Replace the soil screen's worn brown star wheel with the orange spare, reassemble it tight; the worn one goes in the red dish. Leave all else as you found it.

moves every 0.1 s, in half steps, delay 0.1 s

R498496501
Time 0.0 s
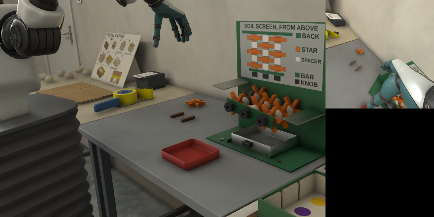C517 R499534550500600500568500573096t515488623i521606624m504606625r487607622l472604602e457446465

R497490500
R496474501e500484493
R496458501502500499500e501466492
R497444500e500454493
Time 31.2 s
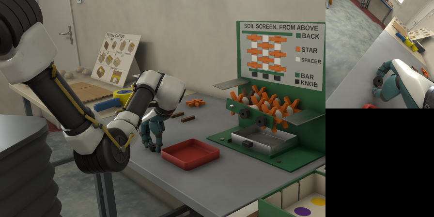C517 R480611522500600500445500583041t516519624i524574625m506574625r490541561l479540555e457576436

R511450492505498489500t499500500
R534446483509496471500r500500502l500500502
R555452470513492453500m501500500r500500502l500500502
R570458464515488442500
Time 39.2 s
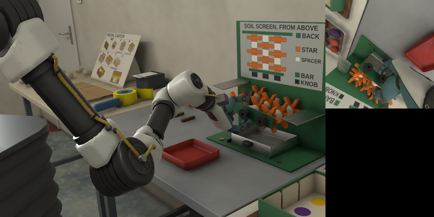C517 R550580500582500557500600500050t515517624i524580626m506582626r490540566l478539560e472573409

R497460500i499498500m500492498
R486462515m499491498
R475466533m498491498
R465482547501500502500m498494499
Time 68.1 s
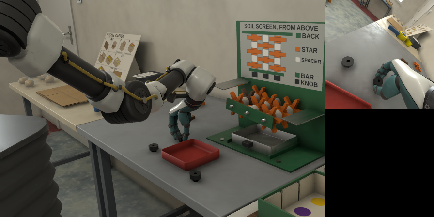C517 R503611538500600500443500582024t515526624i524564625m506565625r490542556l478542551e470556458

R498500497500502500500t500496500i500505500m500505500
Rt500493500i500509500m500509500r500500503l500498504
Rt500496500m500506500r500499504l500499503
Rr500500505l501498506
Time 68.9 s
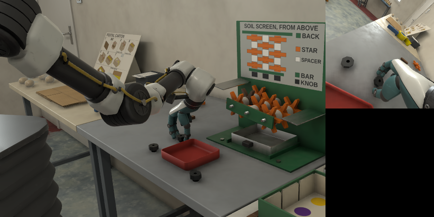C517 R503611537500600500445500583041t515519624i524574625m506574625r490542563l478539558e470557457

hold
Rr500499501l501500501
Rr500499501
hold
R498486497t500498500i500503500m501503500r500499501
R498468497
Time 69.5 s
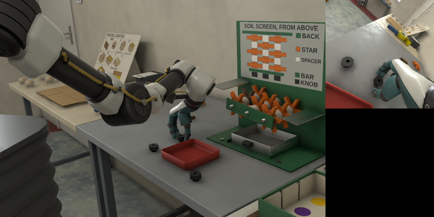C517 R503611537500600500445500583041t515519624i523574625m506574625r490541565l479539559e470557457

R503454490502496489500
R514448478503488470500m500501500
R525454462503480453500
R532460452502474442500
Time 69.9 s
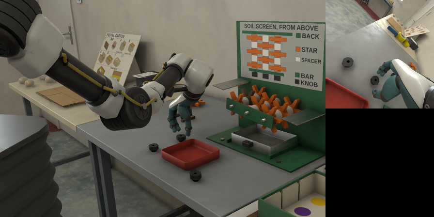C517 R505604536509600501442504582045t515517624i523577625m507577625r490540566l479539559e470559454

R537466449500470436500
R537472449499468434500
R538476450496466434500
R538478450492464434500
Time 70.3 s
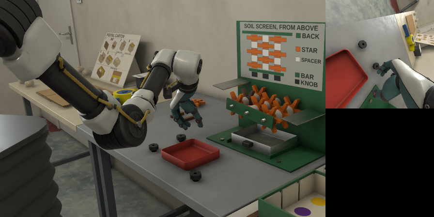C517 R514597526548587509434529570046t515517624i523577625m507577625r490540566l479539559e466567445

R541478451489464434500
R544480451489464437500
R544482451484462437500
R545482453483462438500
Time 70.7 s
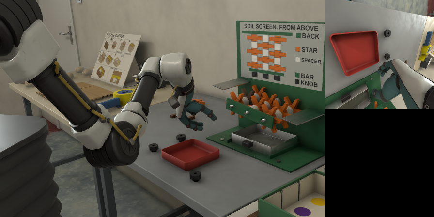C517 R524592517578559521440561551046t515517624i523577625m507577625r490540566l479539559e462573435

R545482453480462438500
R548482453480462438500
R550482454478462439500
R553484457478462442500
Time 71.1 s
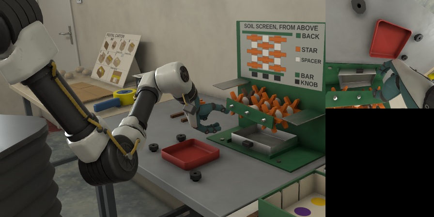C517 R534588508589527537461588528046t515517624i523577625m507577625r490540566l479539559e462577423

R555486470481468450500
R558488488485476462500
R552492507491486477500t500505500i500495500m500495500
R540494518
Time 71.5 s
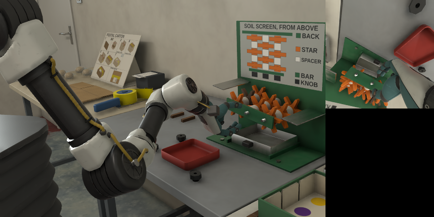C517 R545585503583503555490599510046t515517624i523577625m507577625r490540566l479539559e468575411

R525496517i500495500m500495500
R511496509503500500500t500504500i500495500m500495500
Ri500495500m500495500
R499496498501500502500t500500501i500501500m499500500
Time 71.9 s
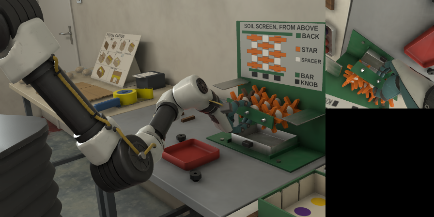C517 R551585506582500557494599509035t515522624i524571625m507571625r490540566l479539559e470574414

Rt501506499i500497499m500497499r500500499l500500499
Rt501514497i499494499m500494498r500500497l500500497
Rt502520495i499490498m500490497
R493496497t502518495r500500497l501500497
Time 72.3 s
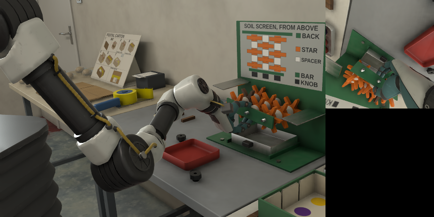C517 R551585506582500557493599509032t515523624i524571625m506570625r490540565l479539558e471574414

R480496490t502519495i499488498m499489497r500500497
R466496480502502503500i499488497m499489496r500500497l501501498
R456496480510512517500t501519495r500500497l500501498
R453494490517522534500
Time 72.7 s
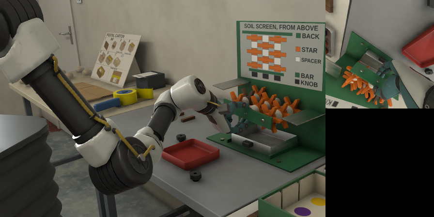C517 R548585504582501557492599510031t515524624i524570626m506570625r490540561l479540555e470574412

R454494504522530551500m500490497r500501497l500500498
R455494516524534557500
R452496522523536560500i499490498l500501498
R449498525522536561500
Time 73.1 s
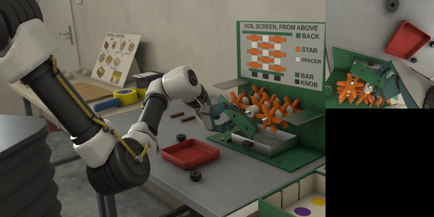C517 R540585503588520542466590526031t515524624i524569625m506570625r490541558l479540553e469575414

R447498529518536563500r499501499
R445500530516534563500
R442500532513534562500
R440502536511534563500i498489497r500502499l500501499
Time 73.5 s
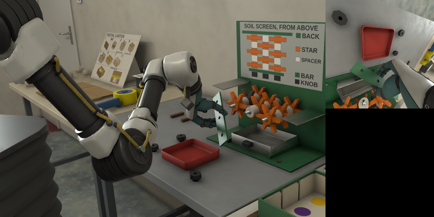C517 R529587508581553526442565548031t515524624i524570626m507570625r490541557l478541551e470573424

R435504540508534563500
R432510542506532563500
R428514544501530563500
R426516548500530564500
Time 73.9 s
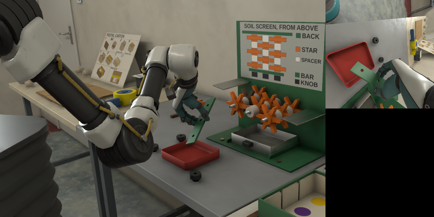C517 R516590515556582513433535566031t515524624i523569625m506570625r490543556l478542551e470570433

R426522548497528561500
R428528547495524555500
R434534542494518546500
R446538534494512536500
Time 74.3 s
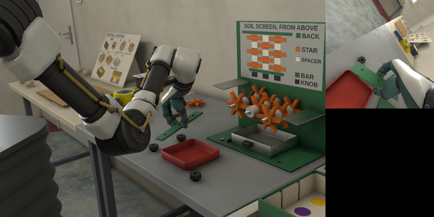C517 R500596525519598504438509578031t515524624i523569625m506569625r490543556l478542550e468568442

R465538520496506522500
R480534510498504511500
R492518503
hold
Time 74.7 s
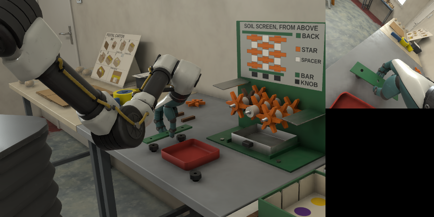C517 R492604530500600499442501581031t515524624i523569625m506569625r490543556l478542550e465567446

hold
hold
R499506498502498503500
R500514497504498505500
R500514497
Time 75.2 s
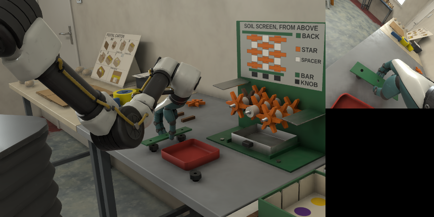C517 R492606530499600500442500581031t515524624i523569625m506569625r490543556l478542550e465567446

R499506498501500502500t501515496i499492498m500492497
R497500500500502500500t500505499i500497499m500497499
R497498500500504500500t500499500i500501500m500501500
Rt500497500i500504500m500504500
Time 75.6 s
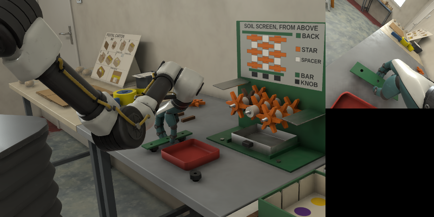C517 R492608530498600501442498581032t515523624i523569625m507569625r490543556l478542550e466567445

Rt500496500i500505500m500505500
Rt500494500i500507500m500507500r500498504l500498503
Rt500496500i500504500m500504500r500499503
Rr500498507l501498506
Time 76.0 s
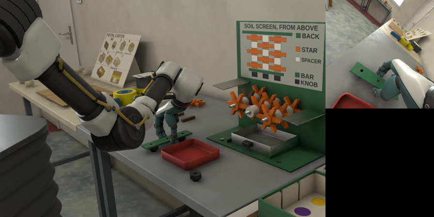C517 R492608530497600501443498582042t515518624i523575625m507575625r490542557l478542551e466567445

R499488498502498496500t501493500i500507500m500507500r500500504l501499503
R498472497503496488500r500500504
R501460494505490472500r500500502l500500502
R504460492507482455500t500498500r500500502
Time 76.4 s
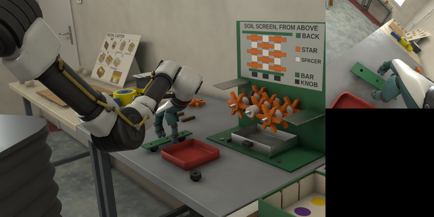C517 R492606530501600502442499581056t515511624i523582625m507582625r490541563l478539556e465568445

R511464487506474444500r500500502
R515468484504470438500l501500502
R522472482502468437500r500499501
R526476481499468437500
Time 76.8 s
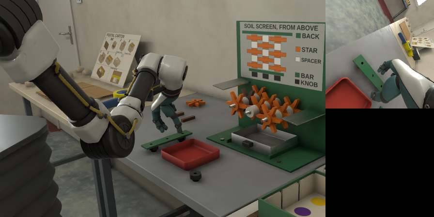C517 R496599528535593509433518572060t515509624i523584625m507584625r490541565l478539558e458572444

R530478481496468436500
R532478479494466437500
R536480479491466440500
R541480478487466441500
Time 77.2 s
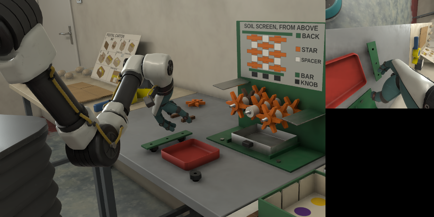C517 R503594524567571520432548556060t515509624i523584625m507584625r490540566l479539559e450575442

R544482476484468440500
R547482476481468440500
R551484475479466441500
R556482475478466442500
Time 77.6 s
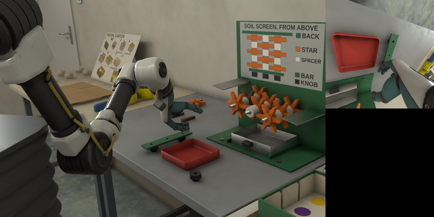C517 R513590521585542532448578536060t515509624i523584625m507584625r490540566l479539559e447578438

R560484474476468443500
R563484474473470443500
R569484480474472447500
R574484486476476453500
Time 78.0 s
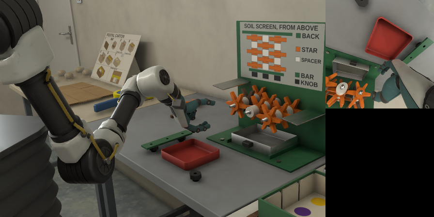C517 R526586516587514547477597512060t515509624i523584625m507584625r490540566l479539559e449579431

R571488503481484467500
R561492520490492483500
R548494529t500505500i500495500m500495500
R536496526
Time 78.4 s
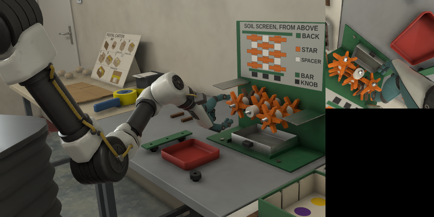C517 R540584517582500557501600498060t515509624i523584625m507584625r490540566l479539559e457577430

R522496516501500502500t500505500i500495500m500495500
R507496507502500503500t500504500i500495500m500495500
R500496500504500502500t500504500i500495500m500495500
Rt500499500i500495500m500495500
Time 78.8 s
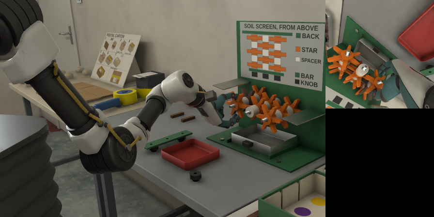C517 R546584521582500557501600499048t515515624i523578625m507578625r490540566l479539559e461575434

Rt500504500i500499500m499498500
Rt501513498i500496499m499496498r500500498l500500498
Rt501522496i500492498m499492497r500500497
R496494498t501521496i499490498m500491497r500500497l501500497
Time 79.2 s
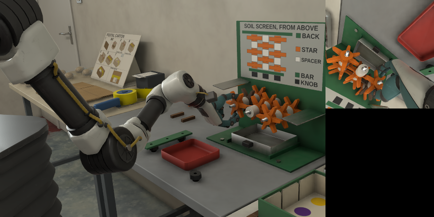C517 R546584521582500557500600500044t515516624i523575625m506576625r490540565l479539559e461575433

R482494488t501521495i499488498m500488497r500500497
R465496476r500500497l501501498
R445498461501502504500t501520496r500500497l500500498
R436500450503504510500r500500497l500500498
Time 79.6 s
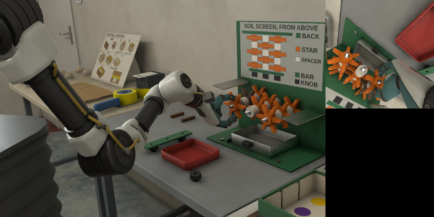C517 R543584519582500557500600500039t515519624i522573625m508574625r490540561l479540556e459576431

R447504444508512531500
R465508444510520552500r500501497l500501498
R480510448511526563500
R488512452511530566500
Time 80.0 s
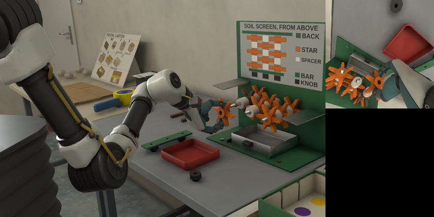C517 R533586508585514551481598505039t515519624i522573625m508574625r490540558l479540553e458579422

R490512455507532564500r499501499l500501499
R491510457506532563500
R495510459503530559500
R498510460502532558500i501491498r500502499l500501499
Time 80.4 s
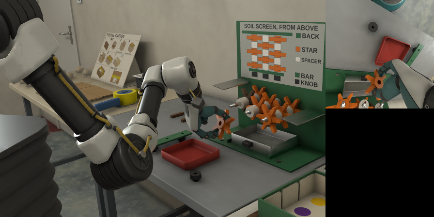C517 R531590499580548536444581518039t515519624i522573625m508574625r490542557l478541552e472573415

R499512461501532556500
R499514461498532556500
R500514458498532556500
R500516458498534558500
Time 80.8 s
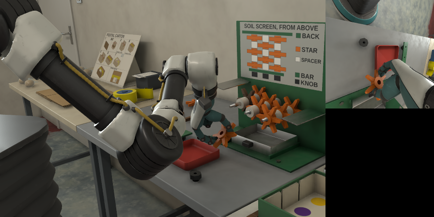C517 R530595490562576520423554533040t515519624i523573625m508574625r490543556l478542551e486562407

R501518457496536560500
R504522458495536561500
R504526458495532558500
R504528460494530554500
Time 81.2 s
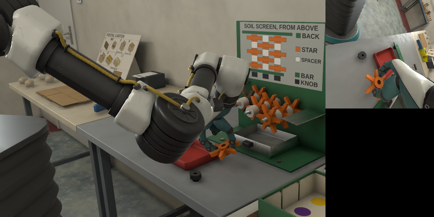C517 R529600481530595506417523551040t515519624i523573625m508574625r490543556l478542551e495551401

R501532470495522541500
R499536481497514527500
R496532491499506513500
R498524497t502516497i500493499m498492498
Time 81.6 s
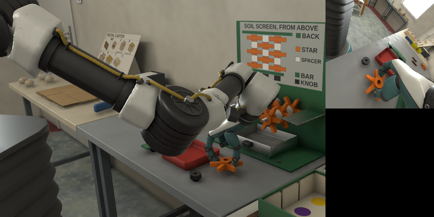C517 R529607475501600500423501564040t515519624i523573625m508574625r490543556l478542551e497550403

R497512500500502500500t501505500i500498500m499497500
R497502500500504500500t500499500i500501500m500501500
Rt499497500i500503500m500503500
Rt500496500i500505500m500505500
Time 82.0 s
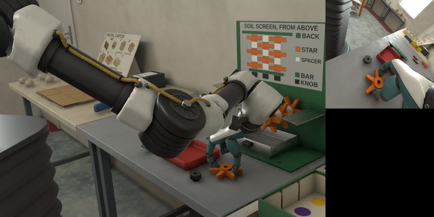C517 R529611474499600500424499566042t515517624i522574625m508574625r490543556l478542551e496551404

Rt500491500i501511500m499510500r500498503l501498503
Rt500491500i501510500m499509500r500499503l501497504
Rt500496500i501505500m499505500r500498506l500499503
R497492500i501500500m499500500r500499504l500499502
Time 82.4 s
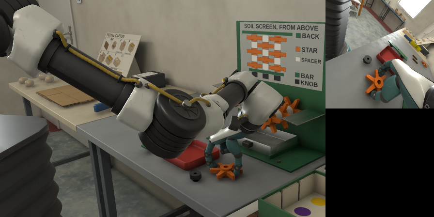C517 R529611474499600500425499566060t515509624i523584625m507584625r490542558l478540553e496551404

R497476500l500500502
R498458501501498494500t500501500r500500502
R496448515504488478500r500500502l500500502
R493448532504478458500t500506500i500495500m500494500r500499504l501499504
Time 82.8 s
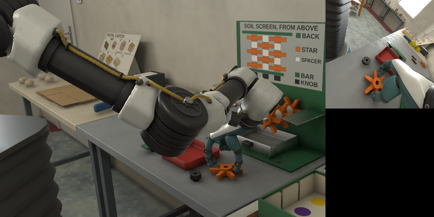C517 R529607474500600500425500566061t515509624i524584625m506584625r490541563l478540556e497549402

R492454543506468444500t500510500m500495500
R491462546507464438500t500505500i500495500m500495500
R494468546507464438500t500504500i500495500m500495500
R496472545505464439500t500503500i500495500m500495500
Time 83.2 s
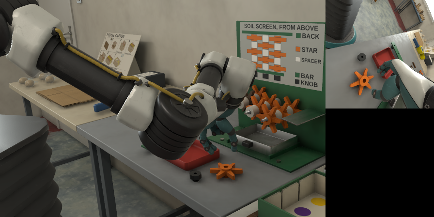C517 R529598482533594508417525551048t515516624i524580625m506579625r490540566l479539560e496551400

R498476541502466442500t500502500i500499500m500499500r500500499
R496478540501466443500t500510499i499496500m500496499r500501498l500501498
R499478540501468443500t500504500i500498500m500498500r500500499l500500499
R501478539499468444500t501510498i499493499m500494499r500500498l500500498
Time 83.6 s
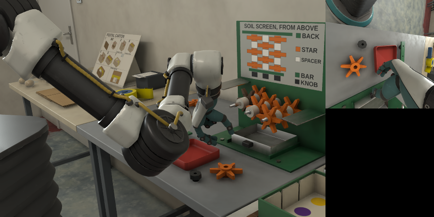C517 R530593491564574522424556532040t515521624i524575625m506575625r490540566l479539559e486562407

R503480538496470444500t500495500i500501500m500501500r500500501l500500501
R502482540494470440500
R504482544492470437500m500503501
R508480546490470435500
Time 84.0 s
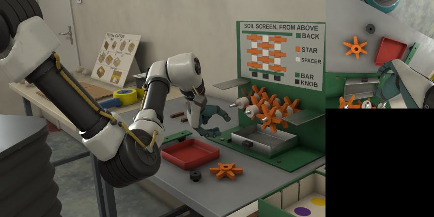C517 R532589500581545538446582517037t515522624i523573625m506573625r490540566l478539559e472573416

R512480548488470435500
R517482552486472433500
R534486554489480447500
R551490557491488464500
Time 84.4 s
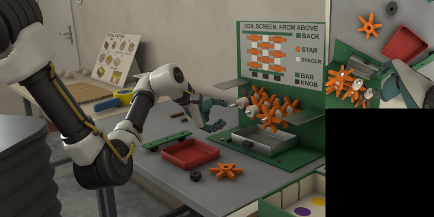C517 R534584510584512552484599502040t515519624i523574625m506574625r490540566l478539560e458578424

R563492553494494482500
R562498544t500505500i500496500m500495500
R551498533
R535496521i500496500m500495500
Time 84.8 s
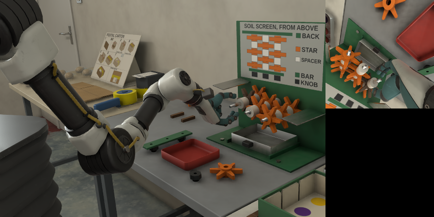C517 R545583521582500557501600497038t515520624i523573625m506573625r490540566l478539560e461574434

R517494510504500502500t500504500i500496500m500495500
Ri500496500m500495500
R499498498504500502500t500503500i500496500m500495500
Rt500498500i500495500m500500499
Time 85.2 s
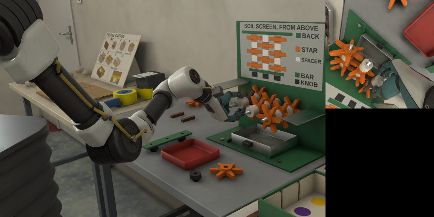C517 R550583524582500557500600499027t515525624i523568625m506566626r490540566l478539560e464572438

Ri500495500m500500499
Rt500506499i500499500m500496499
Rt501516497i499497499m500493498r500500497l501500498
R488494494t501513498i499498499m500495499
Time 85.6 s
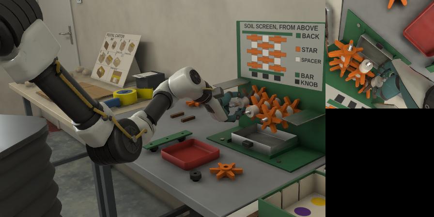C517 R550583524582500557500600500027t515523624i524565626m506565625r490540566l478539560e464572438

R473496483t501513497i499496498m500494498r500500497l501500497
R455496468t501513497i499494498m500493498r500500497
R440496457t501514496i499493498m500492497r500500497l501500498
R420500461502502503500t501515496r500500497l500500498
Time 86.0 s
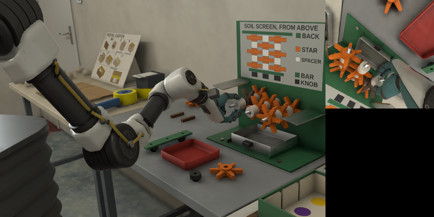C517 R546583521582500557500600500024t515526624i523566625m506564625r490540562l479539556e462574434

R401506475504504509500t501517495i499492498m500491496r500500497l500500498
R391512500510510520500t501519494i499491497m499490496l500500498
R391520527514518537500t501520494i499490497r500501498l500501498
R398520544518524549500r500501498l500501498
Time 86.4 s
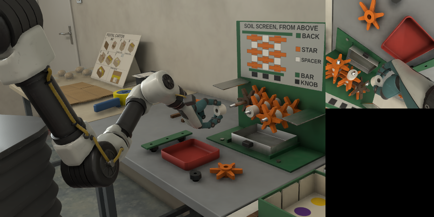C517 R528585516584504555493600503022t516527624i523566625m506563625r490540559l479539554e449580429

R410520550519526553500
R418518547518528556500
R424516545516530560500r499501499l500501499
R429514542515530561500
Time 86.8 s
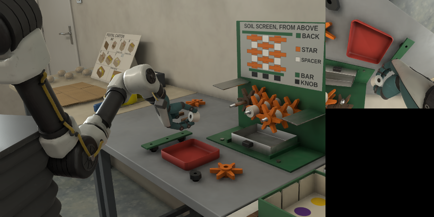C517 R510590524586529542461590519022t515527624i523566625m505563625r490541557l479540552e438578441

R435514540513530562500
R439514539508530563500r500502499
R443514537507530564500
R447514536502530565500
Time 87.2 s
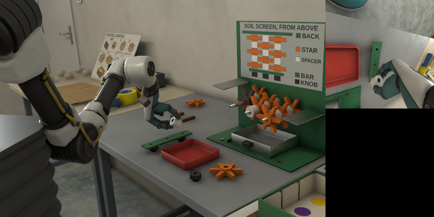C517 R496595532574561528433565537022t515527624i523566625m505563625r490542556l478541551e439574450

R450514534498528563500
R455514533496528562500
R456518532494526564500
R459518529490524561500
